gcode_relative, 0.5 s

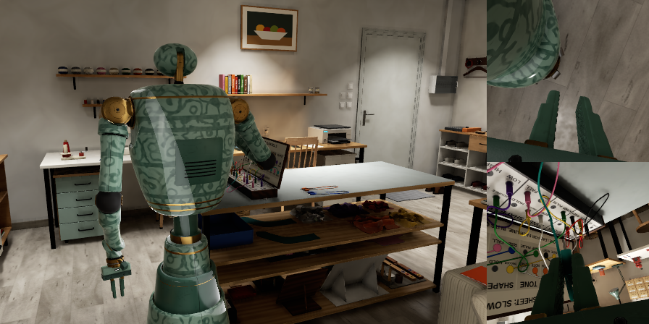R 448 -418 1051, 60 -44 -66, 60 80 1, 10. L 105 260 554, -19 0 -98, -1 100 0, 20. Base. Camera -1394 504 1404, 86 -47 -20, -48 -88 1

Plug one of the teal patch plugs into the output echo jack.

T1 G91 G1 X-67.7 Y-48.9 Z-64.2 A-1.4 B-1.3 C-32.5 S0.0
